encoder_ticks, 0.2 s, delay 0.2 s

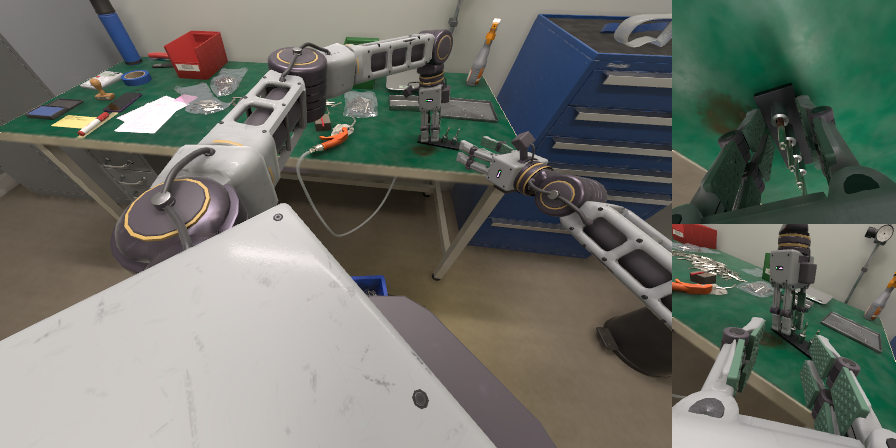R joints 76 10 -85 76 -86 13 -18, 658 275 103, 34 91 -24, 94 -35 -1, 50. L joints 93 47 -96 50 107 -79 -56, 742 459 34, 15 -22 -96, 84 55 0, 36. Torso joints 135. Camera 72 63 464, 37 50 -78, 80 -60 0
2909,2165,1082,2916,1069,2198,1838,50,3108,2586,953,2616,3262,1149,1411,36,135

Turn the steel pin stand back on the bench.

2909,2165,1082,2916,1069,2198,1838,50,3125,2597,961,2625,3256,1127,1416,36,135
